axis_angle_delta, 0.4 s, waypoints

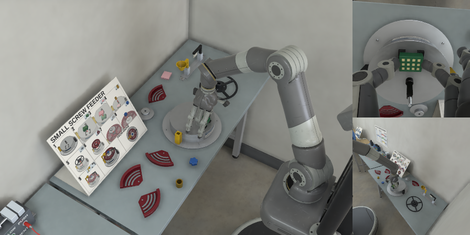R 559 -172 91, 1 3 -100, 1 100 3, 39, tips 0 -33 175, 30 94 177, 0 29 177, -30 94 177. Base. Camera 49 931 1415, 35 -58 -74, -86 -51 0

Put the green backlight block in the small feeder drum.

position: -0.1 0.1 -0.1; rotation: -0.28 -0.64 0.72 0.2; gripper: 2.5; thumb: 0.0 2.4 -0.8; index: 0.0 0.0 0.0; middle: 0.0 -3.6 -1.5; ring: 0.0 0.0 0.0
